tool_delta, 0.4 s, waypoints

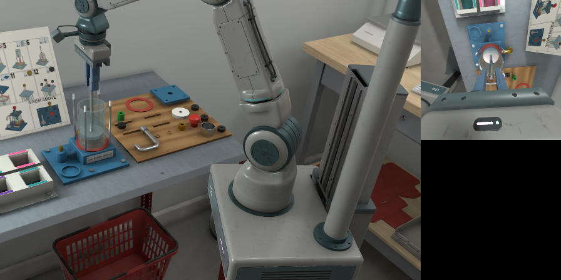R -235 666 1227, -1 100 0, -58 -1 82, 20. Base. Camera 1750, 6 55 83, 99 -12 0

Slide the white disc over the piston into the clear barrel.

R500500475500500500500 B500500500
